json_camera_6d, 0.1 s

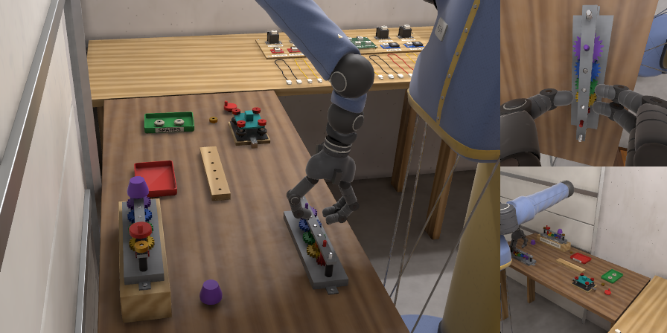R 155 120 1449, -18 86 47, 97 7 25, 32, tips 0 -28 158, 15 27 160, -15 26 160. Base. Camera 915, 2 -87 -50
{"arm": {"position": [0.155, 0.120, 1.449], "rotation": [-0.187, -0.498, 0.847, 0.965, 0.067, 0.252], "gripper": 0.032, "thumb": [0.000, -0.028, 0.158], "index": [0.015, 0.027, 0.160], "middle": [-0.015, 0.026, 0.160]}, "base": [0.000, 0.000, 0.000]}

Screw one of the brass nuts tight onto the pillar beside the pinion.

{"arm": {"position": [0.155, 0.099, 1.437], "rotation": [-0.180, -0.498, 0.848, 0.967, 0.069, 0.246], "gripper": 0.032, "thumb": [0.000, -0.028, 0.159], "index": [0.015, 0.027, 0.160], "middle": [-0.015, 0.025, 0.160]}, "base": [0.000, 0.000, 0.000]}
